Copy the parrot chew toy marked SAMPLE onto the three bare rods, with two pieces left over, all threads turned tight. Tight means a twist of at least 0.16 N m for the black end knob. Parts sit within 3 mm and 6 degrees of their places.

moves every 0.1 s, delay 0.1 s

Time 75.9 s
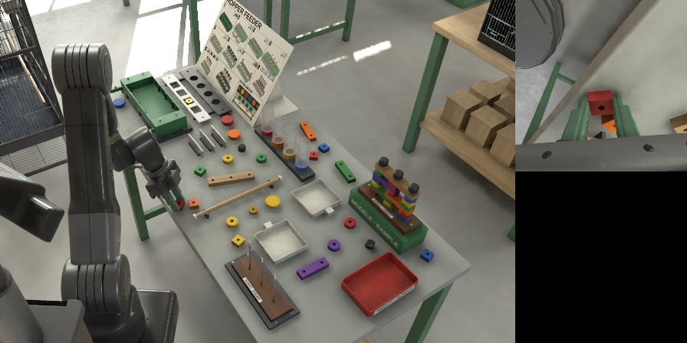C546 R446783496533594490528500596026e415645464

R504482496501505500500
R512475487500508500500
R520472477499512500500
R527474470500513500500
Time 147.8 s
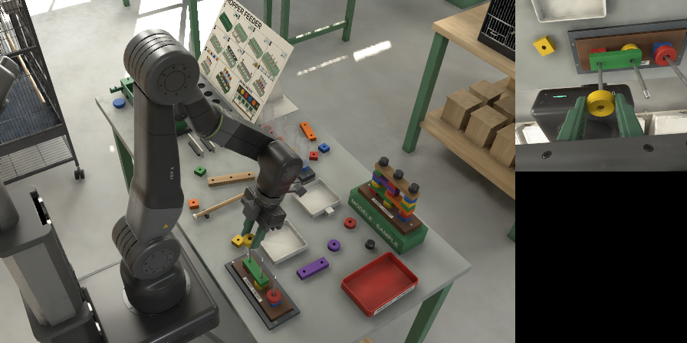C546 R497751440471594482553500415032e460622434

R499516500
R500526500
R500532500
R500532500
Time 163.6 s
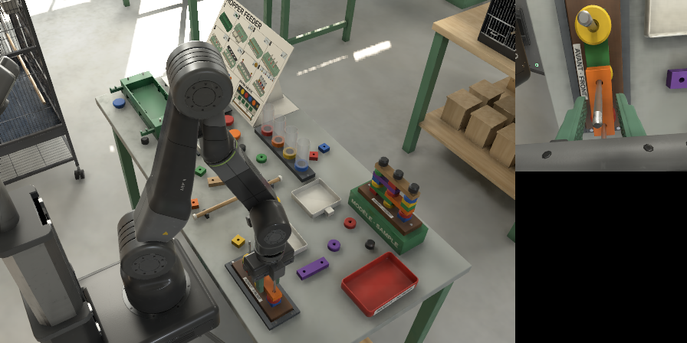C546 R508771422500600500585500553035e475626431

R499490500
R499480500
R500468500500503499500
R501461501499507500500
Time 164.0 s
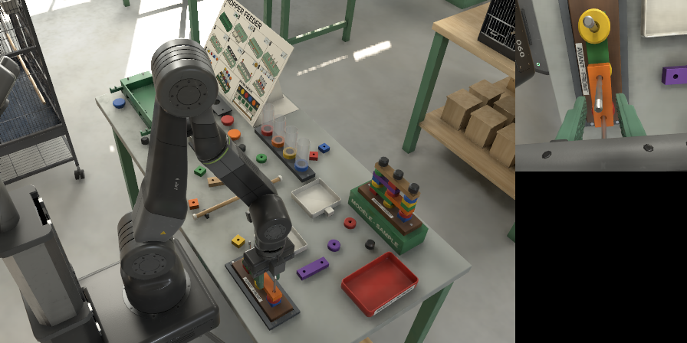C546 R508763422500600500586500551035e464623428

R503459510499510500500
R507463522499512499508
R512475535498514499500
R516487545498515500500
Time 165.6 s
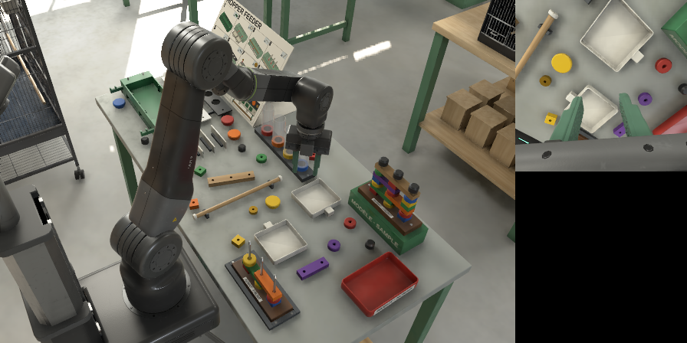C546 R534743494498600490597500477043e472630455

R517497548500512500500
R517497549499513501500
R516497549499513501500
R516497549499512500500
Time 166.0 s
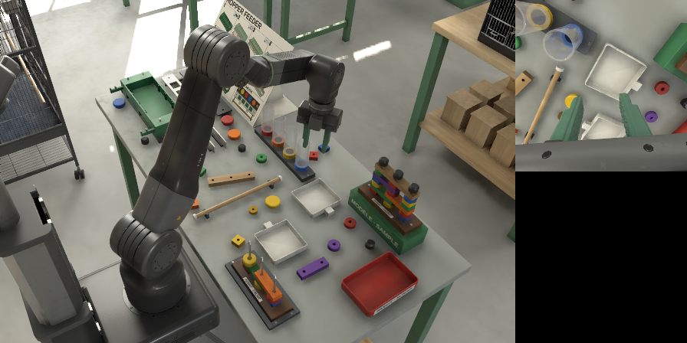C546 R543742519495599489590500456043e482642473

R515497548499512500500
R516497548500513501500
R516499548500513501500
R516503547499514500500
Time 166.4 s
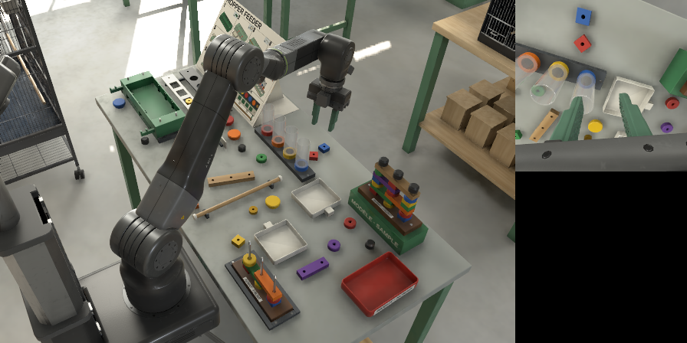C546 R551741541491599489580500440043e490658487

R514515543499515501500
R512528536500516501500
R508540522500515501500
R503547510500512501500
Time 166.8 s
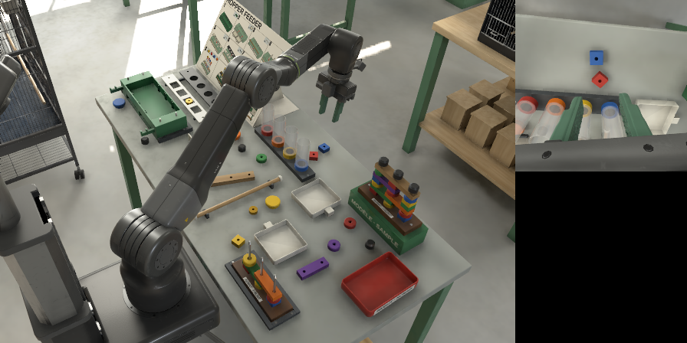C546 R556750556488599489565500424043e496675498

R501547502
R500542499
R499530499
R499518499
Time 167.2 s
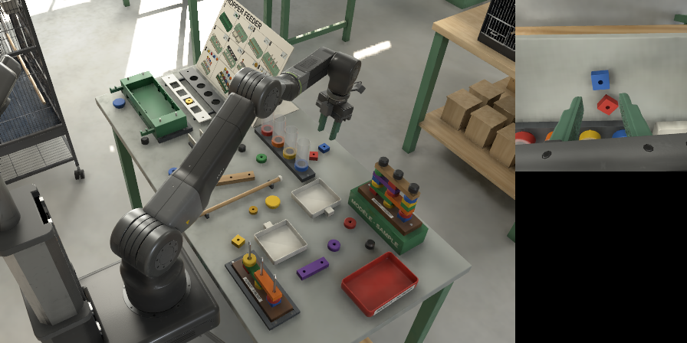C546 R556770558486598490559500420043e499686502

R500507499
R500501498500501500500
hold
hold
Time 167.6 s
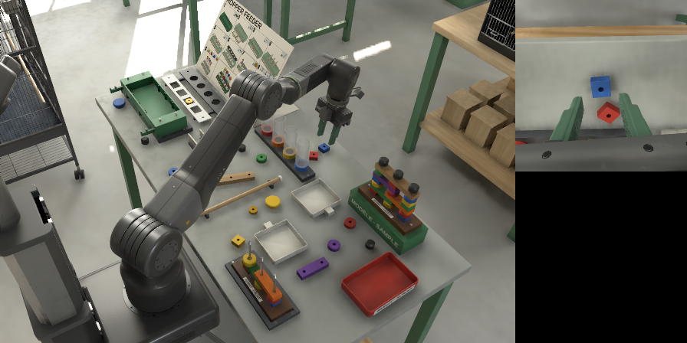C546 R556773558486598490559500419043e500688503

hold
hold
hold
R500498497
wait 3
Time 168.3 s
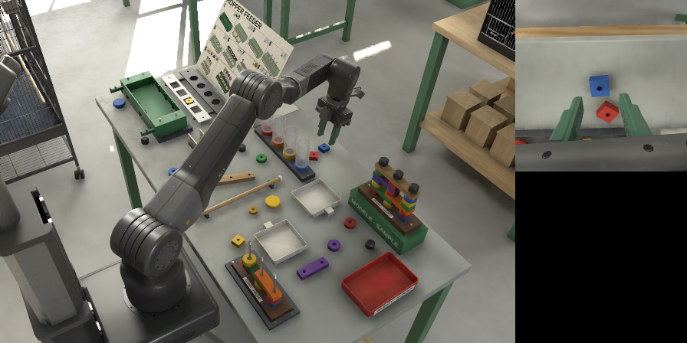C546 R557773557486599490559500419043e500688502

R499506499500499500500
R498513500
R498518500
R499518499
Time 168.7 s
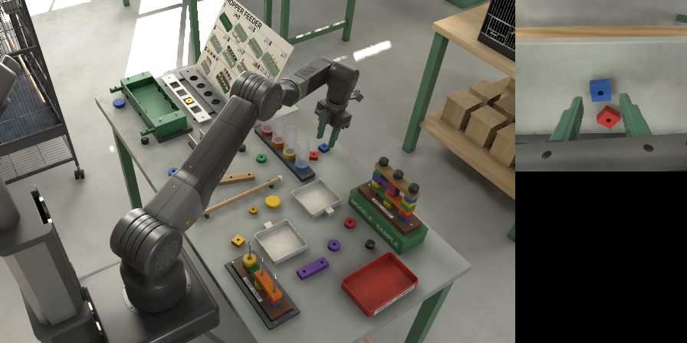C546 R556777558486598490559500420043e500689503

R500515498
R500511499
R499505499
hold
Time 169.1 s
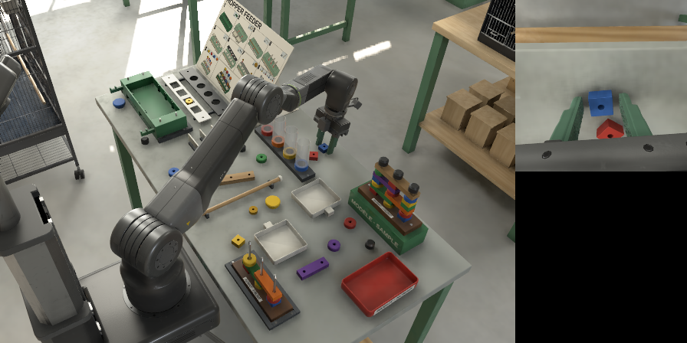C546 R556783558486598490559500420043e501693504

hold
R500499499500500500460
R500499499500500500460
R500499499500500500460
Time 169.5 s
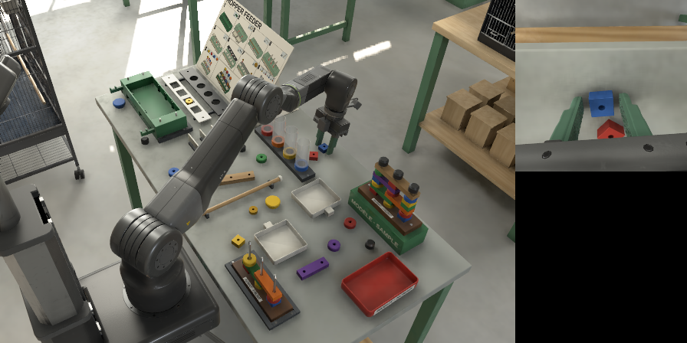C546 R556783558486598489559500420043e500693504

hold
R500499498501500500460
hold
hold
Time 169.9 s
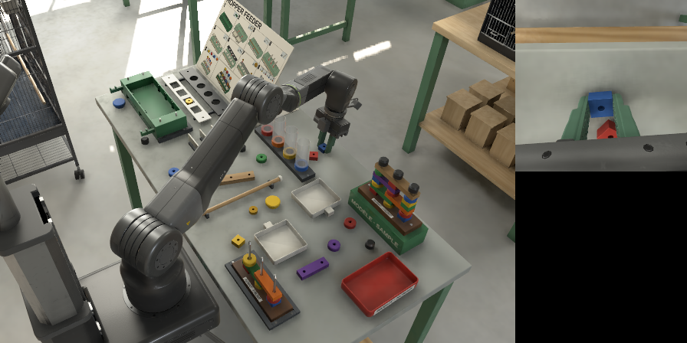C546 R556783558486599490559500420026e501693504

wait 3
R499489499
R499476499
R500461499
R500451499
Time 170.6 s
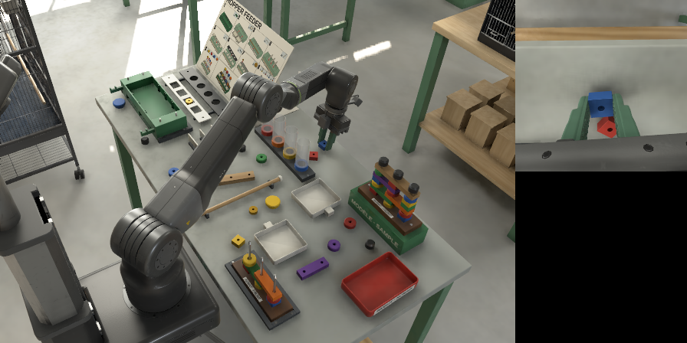C546 R556776558486599490559500420026e499688503

R500445498
R498445496
R495448489
R491453480499501500500
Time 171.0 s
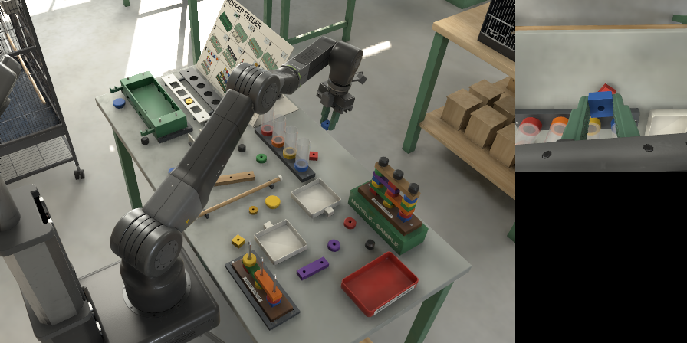C546 R556753557486599490559501420026e497677498

R485466467
R480481456500501500500
R478493450500501500500
R478499449500501500500
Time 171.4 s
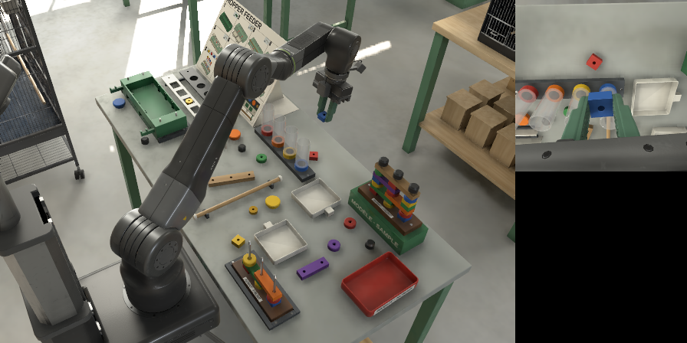C546 R550741544486599490558500419026e491660489

R478502450
R477502450499501500500
R477502449
R477502449500501500500
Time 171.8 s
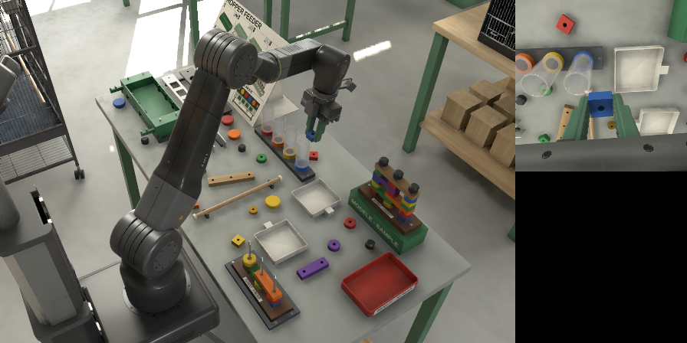C546 R540742522486599490557500418026e483644474

R477503450
R477503450500501501500
R477502450
R477502450499501500500
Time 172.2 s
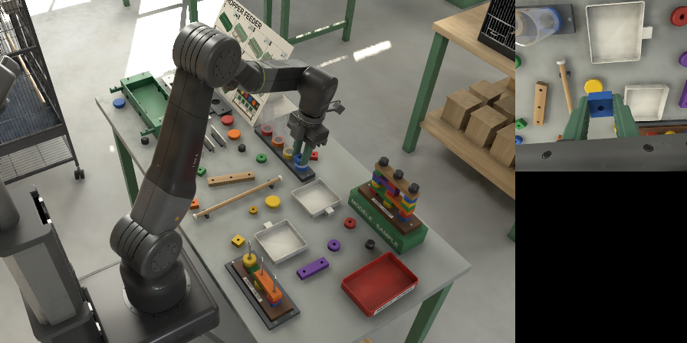C546 R529744500486599491556501417026e475633461

R477502450
R477503450
R477503450500501500500
R477502450
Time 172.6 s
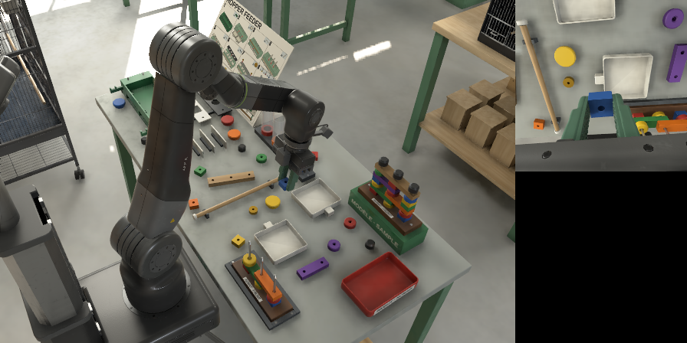C546 R518745476486599491555500416026e465625444

R477502450499501500500
R478503451499501500500
R479503454
R481502459
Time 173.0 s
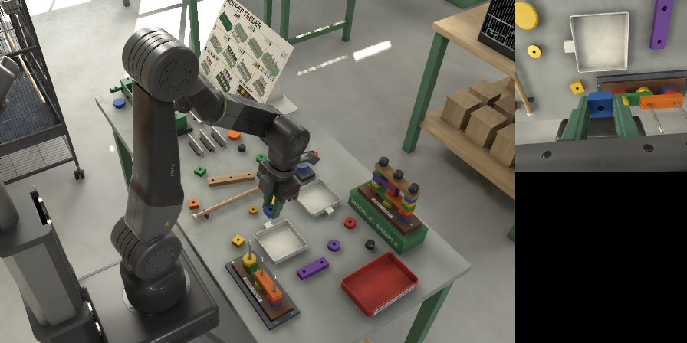C546 R508747454486599491554500416026e456622433

R486501470499501500500
R492501482
R497501492
R499500498
